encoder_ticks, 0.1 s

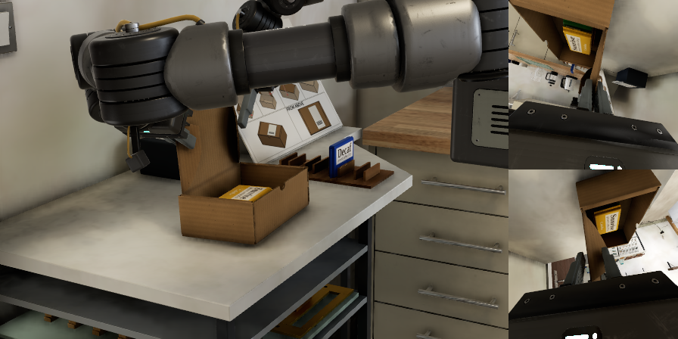R joints 98 20 -109 71 -42 41 63, 615 -45 1065, -14 66 -74, -99 -12 7, 32. L joints 82 39 -87 84 -43 31 62, 603 112 1064, 2 -83 -55, 100 7 -7, 7. Torso joints 802. Camera -226 1183 1403, 52 -81 -28, -84 -54 -3
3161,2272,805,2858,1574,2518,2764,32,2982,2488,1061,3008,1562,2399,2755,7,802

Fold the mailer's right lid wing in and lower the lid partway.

3160,2280,814,2879,1573,2501,2775,29,2983,2482,1052,3000,1553,2397,2752,0,802
